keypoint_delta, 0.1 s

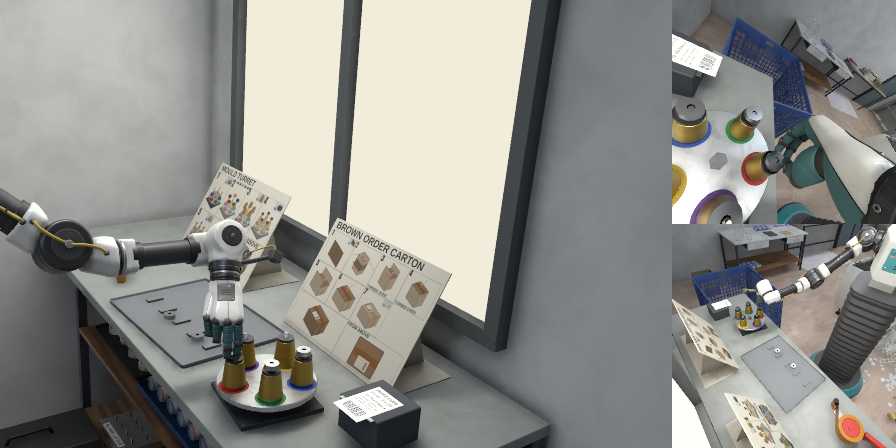R -161 694 1265, -1 100 -1, 16 -1 -99, 0, tips 6 46 119, 24 61 126, 6 56 123, -10 43 56, -22 42 51. Base. Camera 827, 2 31 95, 100 -7 0

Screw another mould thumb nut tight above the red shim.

R503500503497499529506500478t507479506i500509499m500514502r500498506l501497506 B500500500
